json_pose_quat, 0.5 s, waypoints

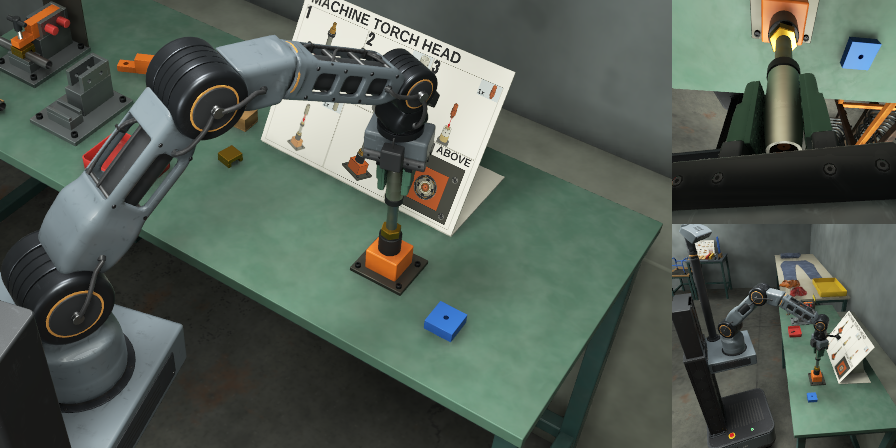R 485 -326 205, 0 0 -100, 1 -100 0, 26. Base. Camera -646 -593 1261, 67 22 -71, 33 -94 3
{"arm": {"position": [0.485, -0.326, 0.205], "rotation": [0.002, 1.000, 0.007, 0.001], "gripper": 0.026}, "base": [0.000, 0.000, 0.000]}

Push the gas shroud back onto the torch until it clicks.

{"arm": {"position": [0.486, -0.326, 0.208], "rotation": [0.002, 1.000, 0.007, -0.002], "gripper": 0.040}}
